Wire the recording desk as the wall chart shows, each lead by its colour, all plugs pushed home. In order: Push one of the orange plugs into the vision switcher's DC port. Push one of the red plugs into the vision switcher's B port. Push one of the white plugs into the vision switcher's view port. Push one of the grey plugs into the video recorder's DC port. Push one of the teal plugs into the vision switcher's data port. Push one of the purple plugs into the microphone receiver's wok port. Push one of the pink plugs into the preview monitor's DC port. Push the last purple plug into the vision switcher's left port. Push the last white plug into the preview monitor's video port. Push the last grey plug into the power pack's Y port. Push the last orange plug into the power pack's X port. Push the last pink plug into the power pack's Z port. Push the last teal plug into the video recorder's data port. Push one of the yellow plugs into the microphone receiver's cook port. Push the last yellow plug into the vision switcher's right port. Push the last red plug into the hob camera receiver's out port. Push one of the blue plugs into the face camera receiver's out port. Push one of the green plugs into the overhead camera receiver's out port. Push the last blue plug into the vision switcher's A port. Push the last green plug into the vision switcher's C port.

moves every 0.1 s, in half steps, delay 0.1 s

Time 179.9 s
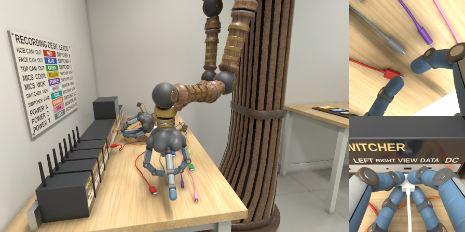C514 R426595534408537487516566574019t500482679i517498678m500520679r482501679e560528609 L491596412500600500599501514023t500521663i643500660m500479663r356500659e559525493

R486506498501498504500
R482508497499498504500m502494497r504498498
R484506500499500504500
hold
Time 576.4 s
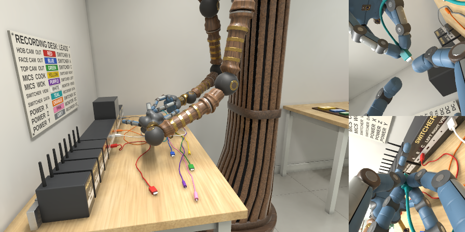C514 R470568538423517439538589476014t500484679i513500677m499517679r486500678e584517657 L466570522485493599512599509030t500524663i646500657m500475663r356500659e561527492

L498492516485502494500
L496492524477504491500
L496490528473504488500
L496490530475504488500
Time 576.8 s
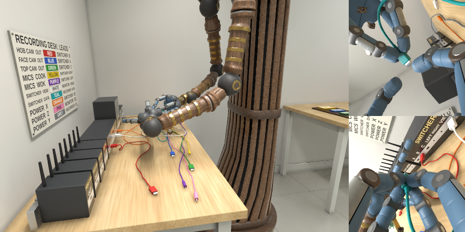C514 R470568538423516439538589476014t500484679i513500677m499517679r486500678e583517658 L465569526487507599518598495030t500524663i646500657m500475663r356500659e564527492

L496494530479502491500
L496498528486502496500
L500500524
L501504520
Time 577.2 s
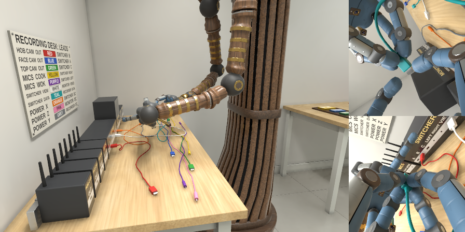C514 R470568538423517439538589476014t500484679i513500677m499517679r486500678e583517658 L464569532490521597523596482030t500524663i646500657m500475663r356500659e568528493

L501504518
L500502512
hold
L502498500
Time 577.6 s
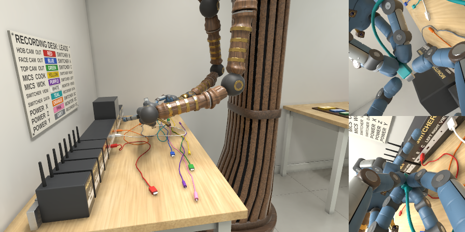C514 R470568538423517439538589476014t500484679i513500677m499517679r486500678e584517657 L464569536490520597523596482030t500524663i646500657m500475663r356500659e568528493

Lt500497500m500503500r498500498
Lt500495500m500505500
Lt500495500
Lt500495500m500505500
Lt500495500m500505500
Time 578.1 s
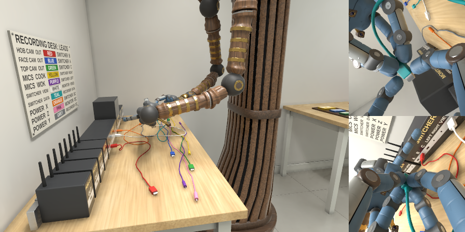C514 R470568538423517439538589476014t500484679i513500677m499517679r486500678e584517657 L464569536490520597523596482021t500520663i646500657m500479663r357500660e568528493

Lt500498500m500505500
Lt500501500m500505500
Lt500498499m500502499
Lt500494497i497500502m500504496r499500499
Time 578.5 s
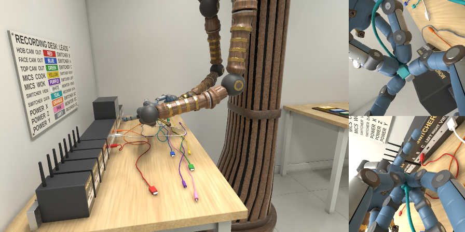C514 R470568538423516439538589476014t500484679i513500677m499517679r486500678e584517658 L464569535490520597523596482015t500518664i646500657m500484664r357500660e568528493

Lt500492494i493500506m500507493r504500503
Lt500492495i492500506m500509493r507500506
Li492500506r508500506
Li492500506r506500504
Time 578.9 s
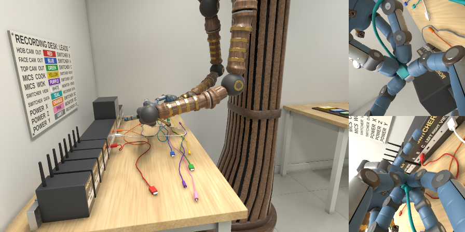C514 R470568538423516439538589476014t500484679i514500677m499517679r486500678e583517657 L464569536490520597523596482012t500516662i640500662m500484662r363500665e568528493

Li492500506r505500503
Li492500505r506500504
Li492500505r507500504
Li492500505r507500504
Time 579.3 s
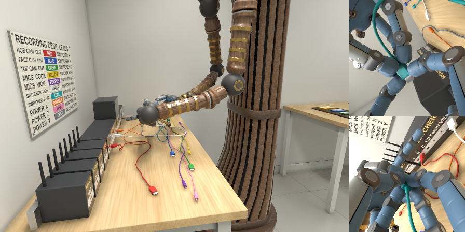C514 R470568538423517439538589476014t500484679i514500677m499517679r486500678e583517658 L464569535490520597523596482012t500515663i632501668m500484662r371500671e568528493

Rt500505497i495500497m501491495r506500497 Li492499505
Rt500506497i494500497r507500496 Li492499505r505500502
Rm501490494 L502498500500498498500i492499505r504500502
Li491499505r504500502
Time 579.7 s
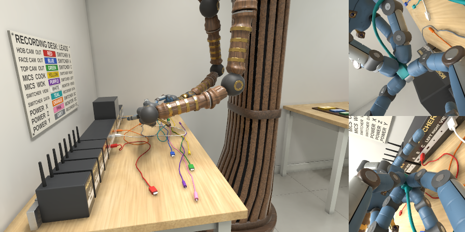C514 R470568538423517439538589476013t500484679i513500677m499516679r486499678e583517658 L464569536490520597523596482012t500515663i627501671m500484662r379500675e568528493

R504500499 Lr505500502
Rm501491495
Rt500502498i499500499m501496497r502501498
Rt500495499i507501500m501504499r493501500
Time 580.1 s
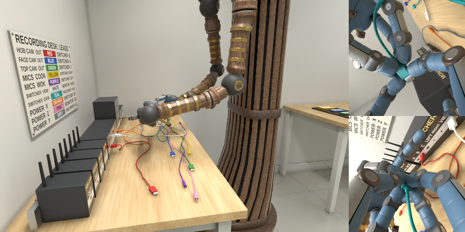C514 R470568538423517438538589476013t500484679i513499677m499516679r486499677e583517658 L464569535490520597523596483012t500515663i624502673m500484662r384500677e569528493

Rt500490500i513501501m501510500r487501501
Rt500490501i513501502m500511501r487501502
Ri509500502r488501502
R504498499m500504500r491502501
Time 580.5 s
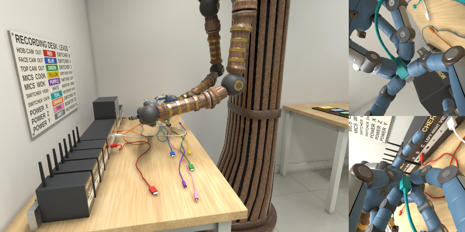C514 R470568538423517438539589476032t500474679i525500678m500525679r476499678e583517658 L464569535490520597523596483012t500515663i624502673m500484662r384500677e568528493

Rm500501500r493502501
hold
hold
Rr498502501
Li494498503
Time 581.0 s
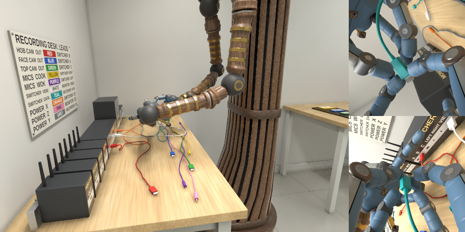C514 R470568538423517438539589476036t500472679i527500679m500527679r470500679e583517658 L464569535490520597523596483012t500515663i623502674m501484662r384500677e568528493

Rr499502501
Rr500502501
R506498499r501502501 Li493498503m499509494
R515496506r501502500
R524494514
R528494518496502499500
R530494517491502495500r500502500
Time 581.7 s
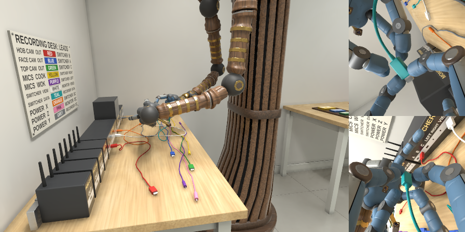C514 R473567540423517439539589475036t500472679i527500679m500527679r472500679e585516659 L464569536490520597523596483012t500515663i619502675m500484662r384500677e569528493

R527496510483502489500
R521494505478504485500r501502500
R520496503474504482500r501501499
R520494501474504482500
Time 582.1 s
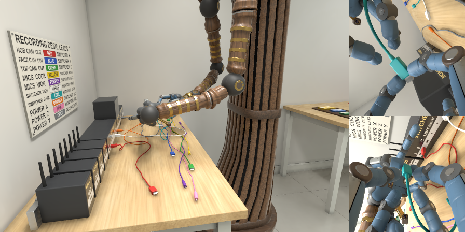C514 R478566542423516438548578461036t500472679i527500679m500527679r472502679e584513666 L464569536489520597524596483012t500515663i617500676m500484662r384500677e569528493

R516496500480504485500r500499500
R512498502485504490500r500498500
hold
hold
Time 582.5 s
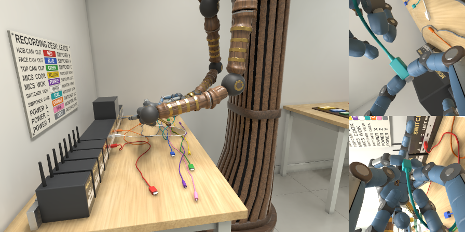C514 R481566543423515438553569451036t500472679i527500679m500527679r473500679e583512668 L464569536489520597524596483012t500515663i616500676m500484662r384500677e569528493

hold
hold
R492498501498490500500 L502500500509498505500
R481500503498482498500 L502500500517498509500
R477502507498478498500e432488538 L500502500517498507500
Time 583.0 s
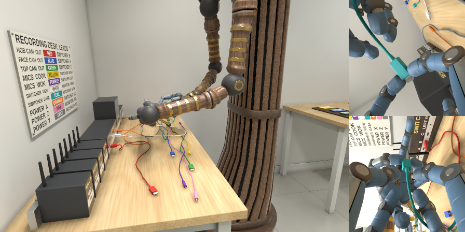C514 R480566542425515436554569452036t500472679i527500679m500527679r473500679e580512669 L464569536489518598522596485012t500515663i616500676m500484662r384500677e569528493

R475502506496478497500e419484542 L500500500515498506500
R475502504496478497500e407482539 L502500500515496506500
R477502493498484500500e420488520 L504500501517496507500
R479502481t500502500i498500500m500498500r502500500e450502497 L504500499519496509500
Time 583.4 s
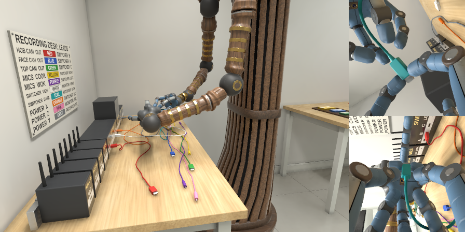C514 R475567543436515424563567460036t500472679i527500679m500527679r473500679e563509678 L464569536486505599518598498012t500515663i616500676m500484662r384500677e567528493

R481502475500498500500t500503498i496500498m500496498r504500498e476512482 L502500498513498506500
R485502476t500502500i499500500m500498500r501500500
R490502484t500503499i497500499m500497499r503500499
Rt500505498i493500497m500493497r507500497
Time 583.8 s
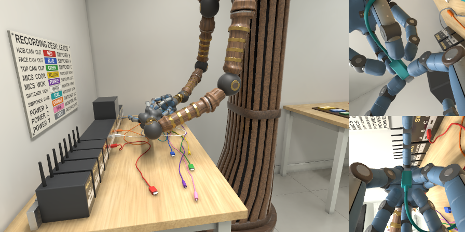C514 R470568538439515422565566462031t500475678i525500678m500525678r475500678e555510675 L464569536485495599514599507012t500515663i616500676m500484662r384500677e564527493

Rt500500501i500500501m500500501r500500501
Rt500498501
R502498498m500504502
hold
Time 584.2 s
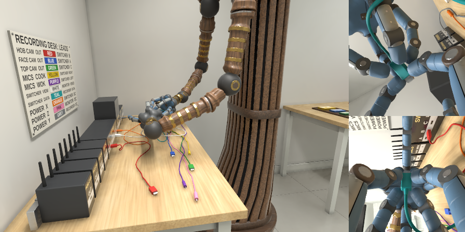C514 R469568538439515422565566462030t500475679i525500679m500525679r476500679e556511675 L464569536485495599514599507012t500515663i616500676m500484662r384500677e564527493

hold
R498500498t500501500i499500500m500499500r501500500
Rt500506500i493500500m500493500r507500500
Rt500511500i495500500m500489500r505500500
Rt500505500i494500500m500494500r506500500
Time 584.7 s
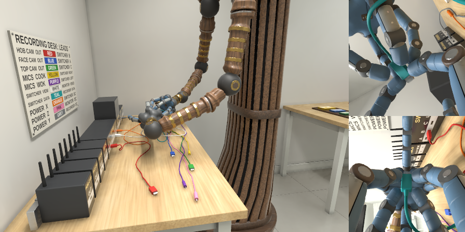C514 R469568538439515422564566462027t500477679i523500679m500524679r477500679e555511675 L464569536485495599514599507012t500515663i616500676m500484662r384500677e564527493

Rt500502500i493500499m500494499r506500499
R502498498t500504498i494500497m500494497r506500497
Rt500507497i490500495m500490495r509500495
Ri492500496m500491496r508500496
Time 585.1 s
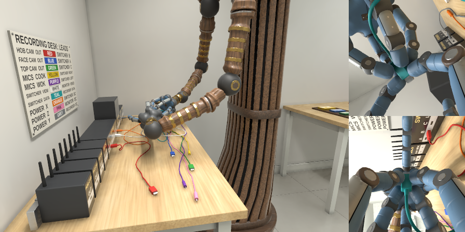C514 R469568538439515422564566462017t500481679i519500680m500518680r481500680e556511675 L464569536485495599514599507012t500515662i616500676m500484662r384500677e564527493

Rt500505498i494500497m500493497r506500497
Rt500506497i493500496m500492496r507500496
Rm500491495r508500496
Rt500507497i492501496
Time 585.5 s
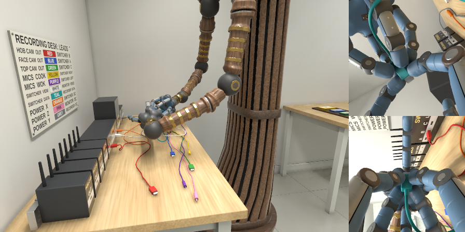C514 R469568538439515422564566462016t500482679i518499679m501517680r482500679e556511675 L464569536485495599514599507012t500515662i616500676m500484662r384500677e565527493

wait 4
Rt500507496i491500495m499490495r510500495 Lt500496497m500506496
Lt500499499m500502499
Lt500501500m500499500
Lt500502500m500499500
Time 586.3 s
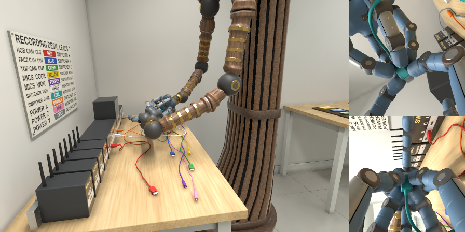C514 R469568538439515422564566462015t500483679i517499678m500517679r482500679e556511675 L464569536485495599514599507013t500516662i616500676m500483663r384500677e565527493

L502498500t500502500m500498500
Lt500503500m500498500
Lt500508500i508500496m500493500r491500496
Lt500509501i519500490m500491501r483500491
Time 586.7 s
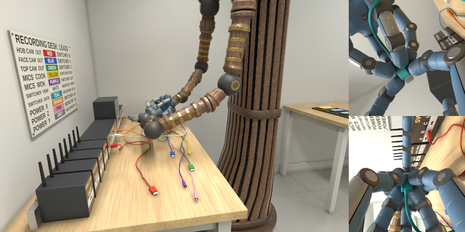C514 R469568538439515422564566462015t500483679i517499678m500517679r482500679e556511675 L464569536485495599514599507020t500519662i618500676m500480662r383500676e565527493

Lt500509501i520500488r483500490
Lt500503501i518500488r484500489
Lt500499500i512500491r485500489
Li508500493m500500501
